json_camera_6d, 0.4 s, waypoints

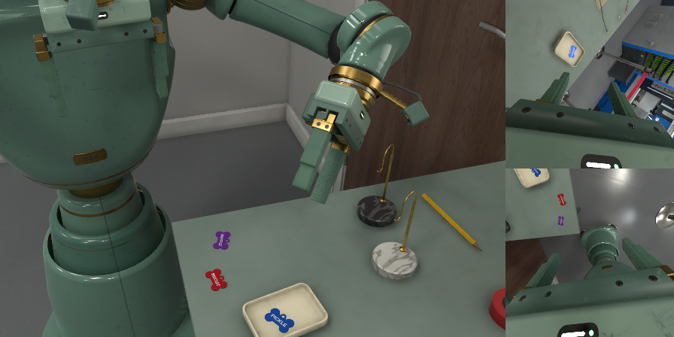R -170 -89 616, 0 79 61, -92 23 -30, 110. L 75 23 636, -39 92 -9, -37 -24 -90, 70. Camera 570, 0 -80 -61
{"right": {"position": [-0.170, -0.089, 0.616], "rotation": [0.380, 0.560, -0.736, -0.925, 0.234, -0.300], "gripper": 0.110}, "left": {"position": [0.075, 0.023, 0.636], "rotation": [0.846, 0.315, -0.431, -0.366, -0.245, -0.898], "gripper": 0.070}}

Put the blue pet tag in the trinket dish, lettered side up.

{"right": {"position": [-0.170, -0.089, 0.616], "rotation": [0.380, 0.560, -0.736, -0.925, 0.234, -0.300], "gripper": 0.110}, "left": {"position": [0.076, 0.018, 0.634], "rotation": [0.844, 0.318, -0.431, -0.365, -0.245, -0.898], "gripper": 0.070}}
